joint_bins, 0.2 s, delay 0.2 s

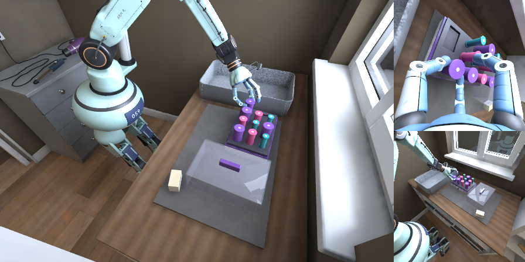R joints -25 34 103 95 -39 7, 590 124 131, 62 -36 -70, -14 -93 35, 47, tips 0 -29 147, 32 19 147, -24 15 147. Torso joints 268. Base. Camera 613 -547 638, -26 62 -74, 93 37 -1

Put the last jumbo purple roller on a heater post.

128 128 128 128 128 128 81 128 123 129 128 128 128 124 133 130 128 128 128 128
